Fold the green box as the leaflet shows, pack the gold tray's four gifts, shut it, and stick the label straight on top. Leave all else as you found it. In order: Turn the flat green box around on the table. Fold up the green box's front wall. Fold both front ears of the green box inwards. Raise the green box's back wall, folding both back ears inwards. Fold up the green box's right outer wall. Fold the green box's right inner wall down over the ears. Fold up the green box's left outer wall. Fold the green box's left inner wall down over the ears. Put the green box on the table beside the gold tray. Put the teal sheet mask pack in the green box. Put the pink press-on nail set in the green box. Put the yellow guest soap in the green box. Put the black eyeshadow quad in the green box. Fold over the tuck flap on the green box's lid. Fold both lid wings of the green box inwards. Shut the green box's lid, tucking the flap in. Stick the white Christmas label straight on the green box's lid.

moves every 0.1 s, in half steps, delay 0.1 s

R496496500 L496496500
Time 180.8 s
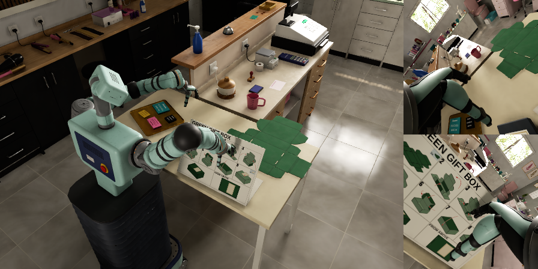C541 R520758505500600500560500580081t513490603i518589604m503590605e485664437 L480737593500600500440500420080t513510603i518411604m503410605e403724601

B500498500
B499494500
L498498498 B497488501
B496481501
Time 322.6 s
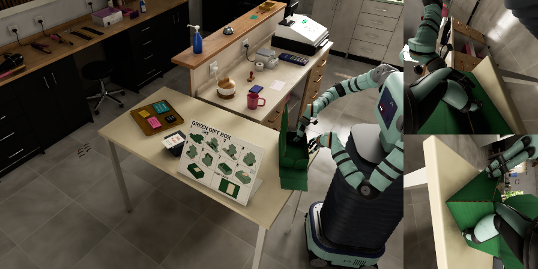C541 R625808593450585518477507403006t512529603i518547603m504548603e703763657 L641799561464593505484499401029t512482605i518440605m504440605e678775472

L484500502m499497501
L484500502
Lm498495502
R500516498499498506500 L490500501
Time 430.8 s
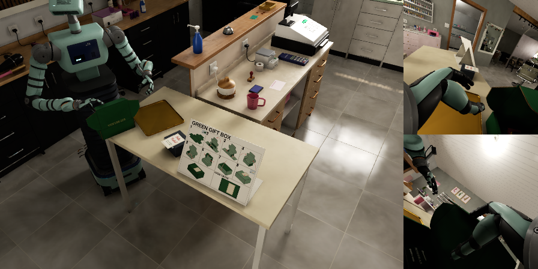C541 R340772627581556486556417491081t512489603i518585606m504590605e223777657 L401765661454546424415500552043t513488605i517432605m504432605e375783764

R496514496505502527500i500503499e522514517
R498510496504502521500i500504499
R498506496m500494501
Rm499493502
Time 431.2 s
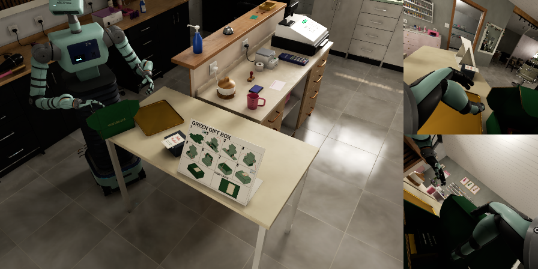C541 R339776626570570487569429487081t512489603i518588605m504594604e227780661 L401765661454546424415500552043t513488605i517432605m504432605e375783764

R500500500m499492502
Rm499492502
Rm499492502
hold
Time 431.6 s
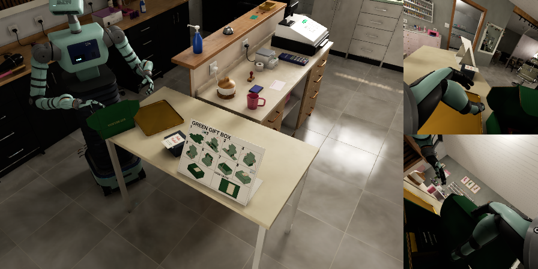C541 R339776626570570487569429487081t512489603i518589604m504591605e228780661 L401765661454546424415500552043t513488605i517432605m504432605e375783764

hold
hold
R492484499500502498500t500510502i500493501m499494500
R480468500501506494500t500515501i500487501m500490499
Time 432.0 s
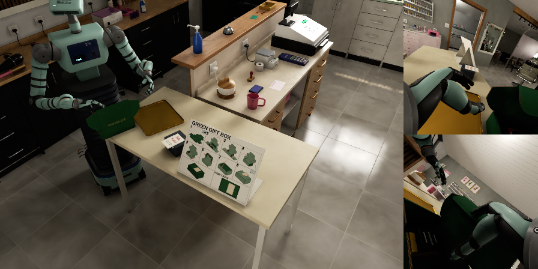C541 R339776626570570487569429487081t512490603i518589604m504588606e228780661 L401765661454546424415500552043t513488605i517432605m504432605e375783764

R468454496503512490500t500515501i500486501m500489500
R459446491509516489500t500511500i500488500m500488500
R457454485523518489500t500505500i500495500
R461472475536520488500t500506500i500496500m500503500
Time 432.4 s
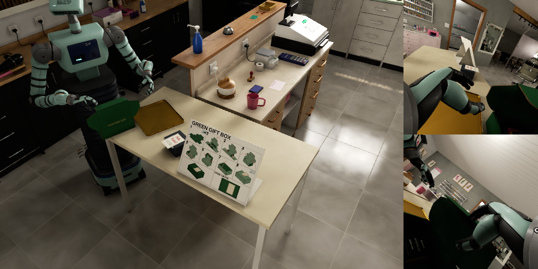C541 R332766624573567484563426477055t512506605i517572606m504577605e225781666 L401765661454546424415500552043t513488605i517432605m504432605e375783764

R466488468546520489500t500504500i500499500m499500500
R468496464550520490500t501509500i500495500m500497500
R466500462552522490500t500501500i500498500m500498500
R466500464554522490500i500498500m500495500e518510514 L500496500
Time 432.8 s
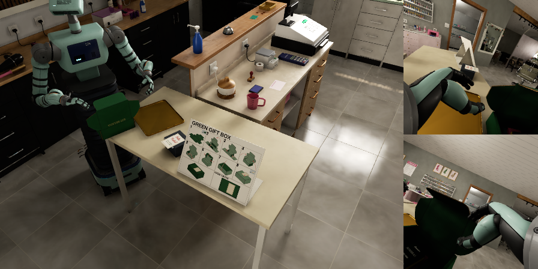C541 R324764617576564495551435443046t513513605i517568606m504575605e227783671 L401765661454546424415500552043t513488605i517432605m504432605e375783764

R468500466553520492500m500495500e517506506 L500498496
R468500464551520492500t500499500e512502497 L501500488
R466500464551520492500t500504500i500497500m500499500e509500493 L502504470500502500500
R466502464552520490500t501514498i500491499m500497499e506498487 L505508456
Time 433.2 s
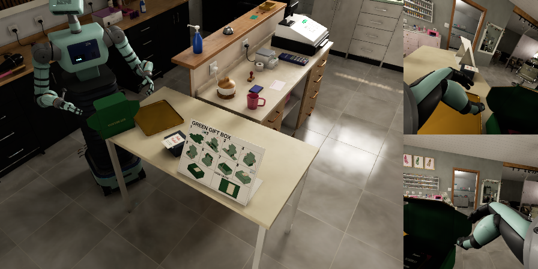C541 R317765609581559509537462415045t513511605i517568606m504570606e230784672 L402765659454546424415500552043t513488605i517432605m504432605e375783763

R472502460549520492500t500499500i500501500m500498500 L505508458
R483502460545518493500m500498500 L504506468
R501504456533514494500 L502500484500500500500
R522506454521510496500
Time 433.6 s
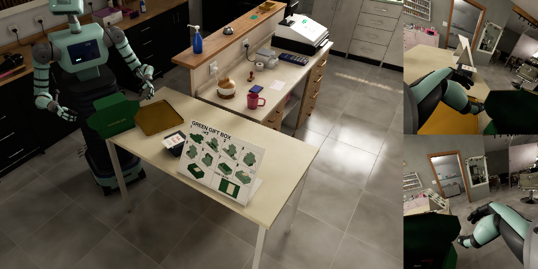C541 R313766600586549517523493403042t513513604i517567606m504568605e231783667 L403767650453546425415500553043t513488605i517432605m504432605e376783756

R529504461510504499500
R527504473 L500498502
R516500488
hold
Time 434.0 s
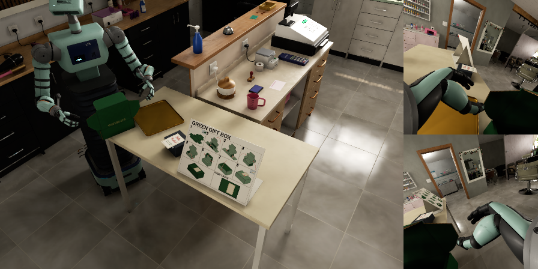C541 R319767592586547518521500402044t512511605i517568606m504568605e236782660 L403767650453546425415500553043t513488605i517432605m504432605e377783755

hold
hold
R508498501t500503500i500497500m500497500 L495496495t500497500i500503500m500503500
R518498500i500498500m500499500 L491496489500496500500i500502500m500501500
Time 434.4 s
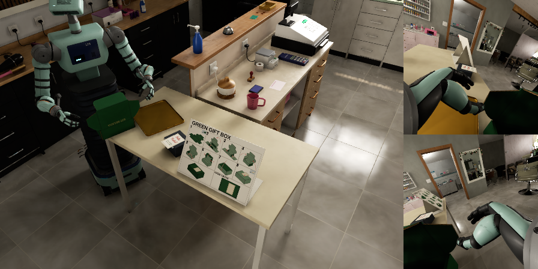C541 R319767592587547518520500402044t512511605i517568606m504568605e237782660 L403767650453546425415500553043t513488605i517432605m504432605e377783755

R530496500t501510499i500494499m500497499 L484498480498494502500t501491499i500506500m500503500
R538496502500500498500t500504500i500496500m500496500e538504499 L479496473498494502500t500496500i500504500m500504500
R537496508t500504500i500495500m500495500 L473496473t500496500i500505500m500505500
R536496516t500502500i500496500m500496500 L469496474500498500500t499498500i500504500m500505500e488502478
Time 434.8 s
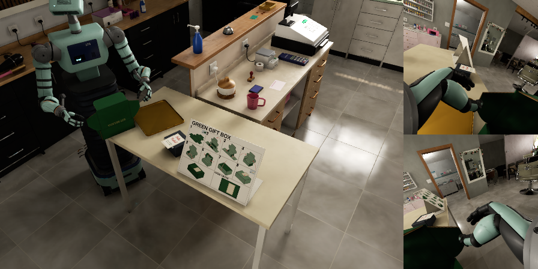C541 R326767592587546518520500402033t513518604i517562605m504564605e243782659 L399767645455545423413500550032t513482604i517438605m504437605e373784750

R534496522t500501500i500499500m499500500 L469496476t500498500i500502500m500501500e499498488
R531496524t500508498i500495499m500498499e513502506 L468496478t501490498i500506499m500503499e497498488
R524496519t500501500i500499500m500498500e500498496 L476496483t500499500i500501500m500501500e499498488
R516498514t500503500i500498500m500499500e495498493 L483498490t500494498i500505499m500504499e503498494
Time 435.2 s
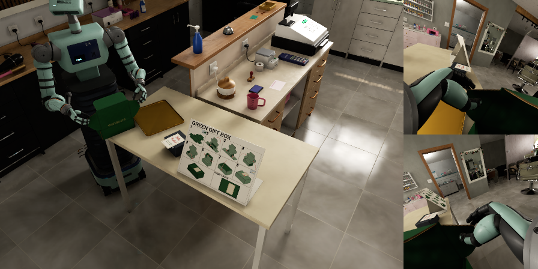C541 R333767596587546518520500402025t513522604i517558605m503561605e248783661 L393767639456545423413500549022t513477604i517443605m504440605e371784746

R507498507t501508499i500494499m500497500e496498496 L491498495t499504501i500498501m500501501e504498498
Rt500499500i501500500m500500501e500500498
Rt499496501m500499501
Rt499498501i500500501m500498500 Lt500499501i500503500m500503500
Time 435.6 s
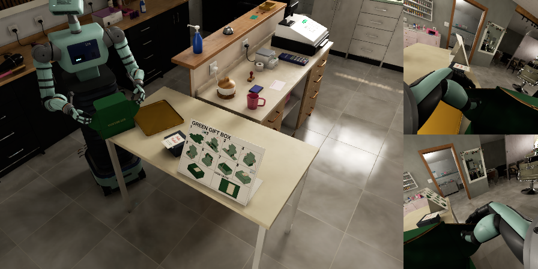C541 R335767597587546518520500402020t513525604i518556605m503559605e247783660 L391767638456546423413500549024t513479604i517442606m504442606e372784746

Rt500503501i500497501m500494500 Lt500495500i500506500m500506500
Rt500505500i500496500 Lt500494500i500506500
Rt500505500i500494500m500495500 Lt500494500i500506500m500506500
Rt500505500i500494500m500494500 Lt500495500i500507500m500506500
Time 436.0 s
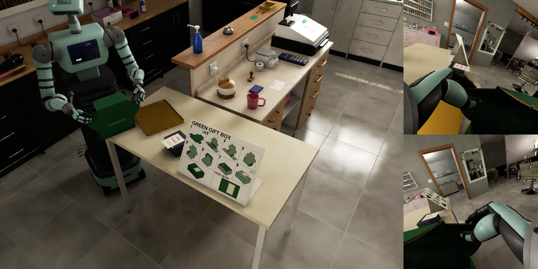C541 R335767597587546518520500402014t513526605i518553606m503553606e247783660 L391767638456545423413500550013t513474605i517448606m504448606e372784746

Rt500505500i500494500m500494500 Lt500495500i500507500m500506500
Rt500505500i500494500m500494500 Lt500495499i500507499m500500499
Rt500505500i500494500m500494500 Lt500495500i500506499
Rt500500499i500494500m500494500 Lt500495500
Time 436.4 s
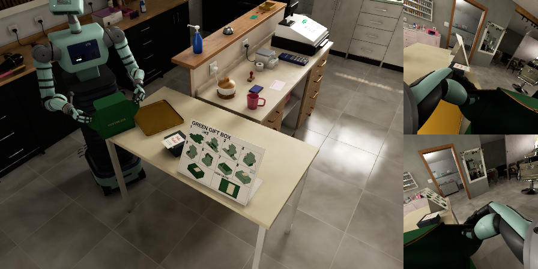C541 R335767597587546518520500402004t513531605i518547606m503547606e247783660 L391767638456545423413500550003t513469604i517455606m504451605e372784746

Rt500507497i499495497m500497498 Lt500498499m500501500
Rt501515495i499492496m500496497 Lt501492496i499508497m500504499
Rt502521491i499491495m501496496 Lt502485493i499512494m500507498
R500496502t503519492m501495497 Lt502483493i499513494
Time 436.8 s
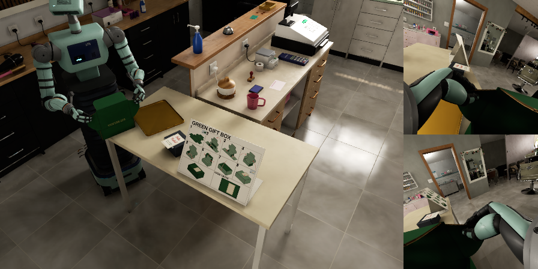C541 R335767597587546518520500402000t512532604i518543605m503546605e247783660 L391767638456545423413500550001t513467604i517456606m504452605e372784746

Rt503518492i499490495m501493496 Lt502483493m500505498
R498496502t503517493i499489495m500492496
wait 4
Le536488516
Le571474529
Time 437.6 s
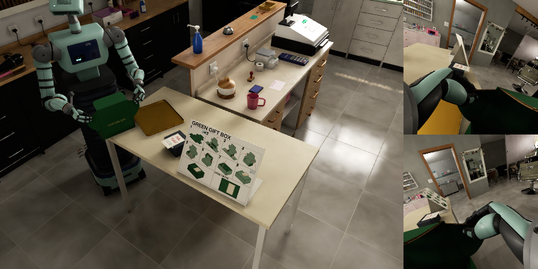C541 R335767597587546518520500402000t513534604i520543605m504546605e247783660 L391767638456545423413500550000t512466604i517457605m503453605e372784746

Le581464530
Le582458526
Le578452521
Re487496490 Le563458515
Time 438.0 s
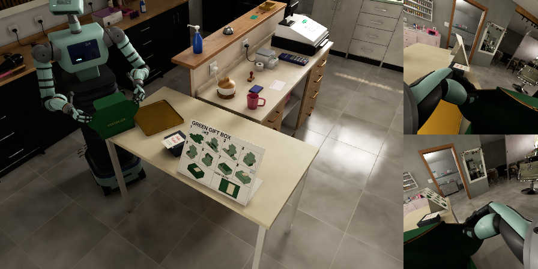C541 R335767597587546518520500402000t513534604i520543605m504546605e247783660 L391767638456545423413500549000t512466604i517457605m503453605e388777752

Re458482467
Re436470448
Re432458442
Re436452442
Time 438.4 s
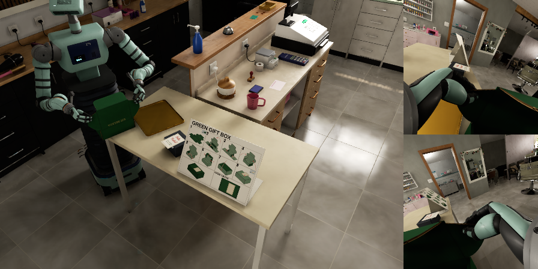C541 R335767597587546518520500402000t513534604i520543605m504546605e239779654 L391767638456545423413500549000t512466604i517457605m503453605e396772753

Re444446443
Re452442444
R497496506500504500500e470462466 L497498506500496500500
R495496511500512498500e494500503 L491498507498490500500
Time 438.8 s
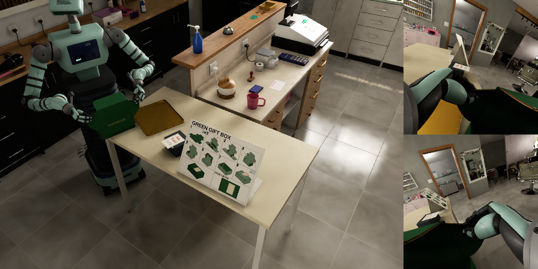C541 R335767597587546518520500402000t513534604i520543605m504546605e227768642 L391767638456545423413500550000t512466604i517457605m503453605e396772753

R494498519500520496500 L484498512496480500500
R494498530500528496500 L476500515496472502500e430544494
R498498534500534496500 L470500515496466504500e413546488
R502498536499536494500t504516493m500491495 L466500512496464504500e400546480
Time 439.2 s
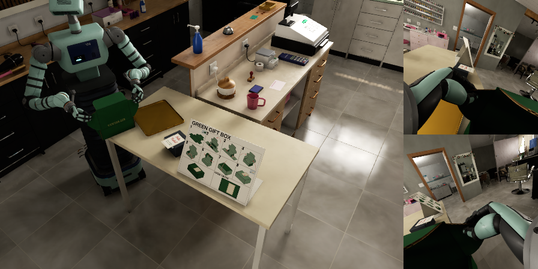C541 R334767600589545505506500400000t512534604i520543605m503547605e228773648 L389767640467544417407500537000t512466603i517456605m503453605e386778753

R507500539499536494500 L465500508494464501500t504486495i500514494m500506497e402536476
R512502538501538494500e568544587 L461502503494464501500e416524474
R516500536501538494500t504515494i497487494e564528570 L462502498494462501500t504488495i501516493e431514470
R520502533499536494500e558518555 L464504494494462501500e434510464
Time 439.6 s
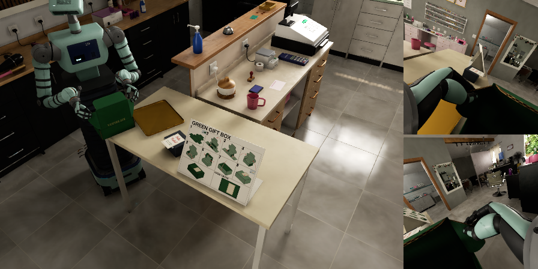C541 R333767606589541480478500402000t513535604i520544605m502545604e240784666 L383767642490540409401500511000t512465604i514455606m503454604e367786749

R521502531496534496500t503517493m501494498e551512542 L465504492496466502500t503485493i502515493m501502499e432506466
R519504528498530496500i495487494m501497499e541506531 L466506494496470502500e433504472
R510506531499522494500e523504527 L470508500494478499500e449502490
R502512536497512494500t500519492i493485493 L469512510492488499500t497485493i496515493m500501500
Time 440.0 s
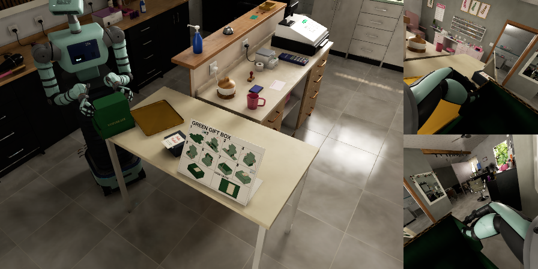C541 R336768611582537457453500411000t516533604i523545605m503543603e250787676 L378768641515537408401499484000t516466604i521454606m504455603e352787743

R496518538497504494500i492483492 L468516518492496499500
R492522535496500496500 L469520521494500497500
R491528529498498498500t500517493i497484493m501493497 L474526519496502498500
R491532525 L476530515498504500500
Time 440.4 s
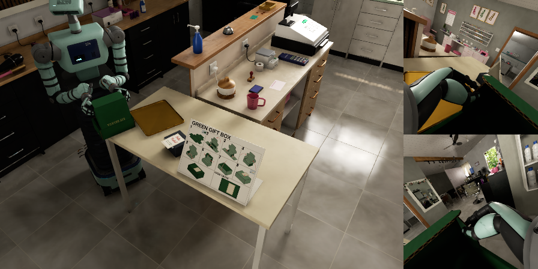C541 R334771618580531449447500415000t515534604i517547606m503546605e248788683 L373772646523532408403500476000t517466604i523454606m504455604e347788747

R491534523502496500500 L478530514
R491536521502496500500e471500511 L480532512500504500500i492518493
R494538517e473498507 L481534510
R494540515e480498516 L483536506
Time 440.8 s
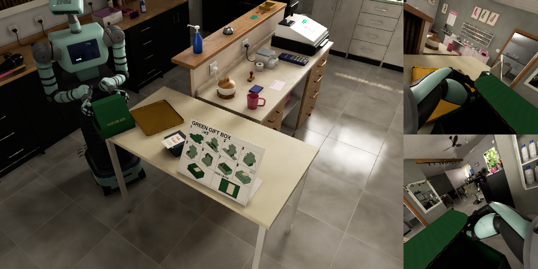C541 R331778623581530449447500415000t515533604i520547606m504546605e242788687 L369778650523530407403499476000t515467604i524453606m504455604e345789754

R496540514e485500520 L487538505t499485494i493518492m500502499
R499542510 L489540505
R501536508t501518492m500495497 L490536503
R503530506 L492528499
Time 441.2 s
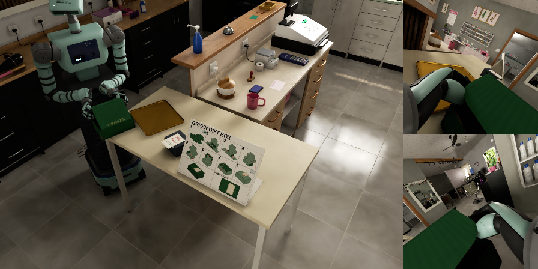C541 R328785626581530449447500415000t515533604i520547606m504545605e238788690 L367786653522529407403500477000t513467604i519453607m504456603e345789759

R504522502 L494518497
L496508496
hold
hold
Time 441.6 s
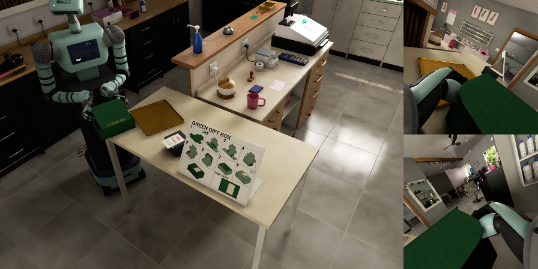C541 R328789626581530450447500415000t515533604i520547606m504545604e236788691 L366790654522529407403500477000t514467604i518454606m504456603e345789760

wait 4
Rt500509497i498491497m500498499 Lt500492497i499509496
R504500498t500499500i500499500m500499500 L501498494t500499500i500501500m500500501
Ri500501500m500501500 L501498494502504500500t500501500i500499500m500499500
Rt500499500i500501500m500502500 L500496496t500501500i500499500m500498500
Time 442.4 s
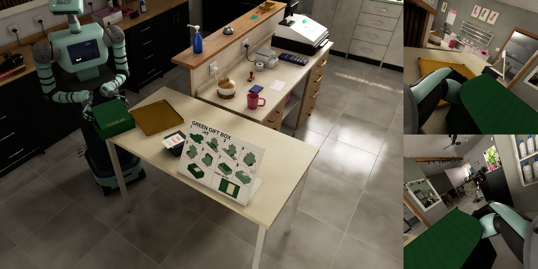C541 R328789626581530450448500415002t515532605i520548607m504545605e236788691 L366790653521530407403500478001t514468604i518452607m504456604e345789760

R502498498t500499500i500502500m500503500 L500496496t500502499i500499499m500497499
R500498498t500497500i500502499m500503500 L502496496500502500500t500503500i500498500m500497500
R500498498500498500500t499492500i500508499m500509501 Lt499509500i500490499m500490501
R498496498t498491500i499510498m500511501 L502496500500502500500t499514501i500484498m500485502
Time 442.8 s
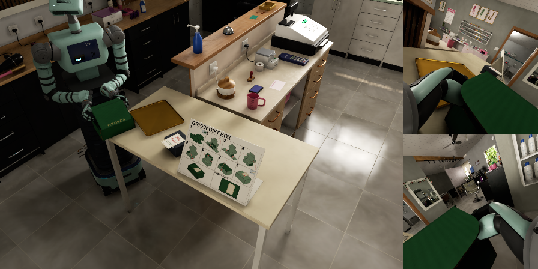C541 R328789626581531451448500414008t515530605i520552606m504548605e236788691 L366789653520530407402500479007t514471604i518449607m504452603e346789760

R488496499i497509498m499510500 L503496508t499517500i499479496m500480501
R478494501500500502500t498505500i497496500m499498500 L506496519t500518500i499482498m500478500
R469490504495500505500t499507500i498497501 L509492529504502496500t500519500i499485500m500481500
R463484504488498513500e470492517 L514490536511504491500t500519500i500487501m500483500
